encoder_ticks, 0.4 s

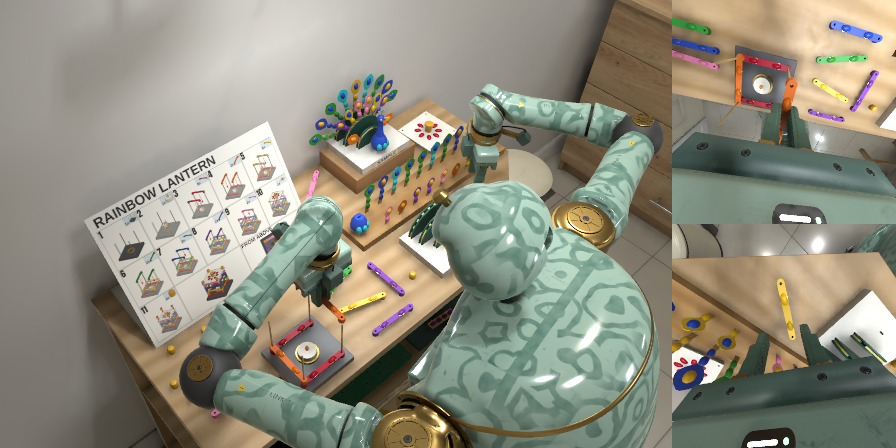R joints 105 91 -97 109 -124 102 -56, 411 -491 78, 1 0 -100, -67 74 0, 44. L joints 96 19 -72 111 140 -136 -47, 432 39 157, 0 0 -100, -15 -99 0, 11. Torso joints 218. Base. Camera -29 555 1166, 42 -50 -76, -77 -64 0
3242,3083,948,3291,643,3208,1415,44,3138,2260,1227,3311,3636,499,1517,11,218,0,0,2048

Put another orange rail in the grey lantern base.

3242,3083,948,3291,643,3208,1415,44,3115,2262,1224,3317,3610,503,1513,0,218,0,0,2048
